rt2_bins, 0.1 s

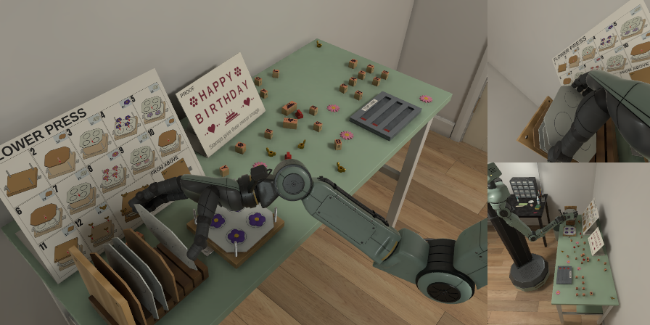R 151 697 160, -72 63 -31, 65 76 3, 115, tips 19 -26 140, 27 138 142, 5 138 143, -16 134 140. Base. Camera -359 512 823, 72 4 -69, 5 -100 -1

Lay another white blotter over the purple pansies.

0 132 124 128 120 116 128 0 128 128 128 128 128 128 128 128 128 128 128 128 128 128 128
